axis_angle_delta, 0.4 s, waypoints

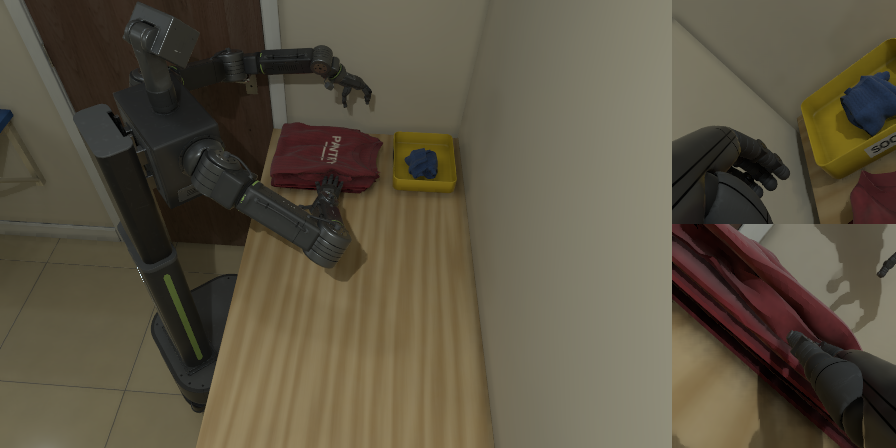R 445 -123 7, 21 23 -95, 63 71 31, 25, tips 46 87 63, 22 121 81, 3 129 85, -15 122 81, -33 102 74. L 690 50 197, 9 -4 -99, -89 44 -10, 61, tips 13 -2 104, 18 -76 106, 3 -76 105, -11 -77 103, -23 -78 91. Base. Camera -215 -1098 1265, 38 53 -76, 82 -58 1

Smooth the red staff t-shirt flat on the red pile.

right position: -0.3 -0.4 0.9; rotation: -0.61 0.76 -0.23 0.1; gripper: 2.5; thumb: 0.0 0.1 -0.1; index: 0.0 -0.1 0.0; middle: 0.1 -0.1 0.1; ring: 0.0 0.1 -0.1; little: 0.0 0.1 -0.2
left position: 0.0 0.0 0.0; rotation: -0.99 0.12 -0.10 0.1; gripper: 6.2; thumb: 0.0 -0.1 0.0; index: 0.0 0.0 0.0; middle: 0.0 0.0 0.0; ring: 0.0 0.1 0.0; little: 0.0 0.0 0.0
base: 0.0 0.0 0.0
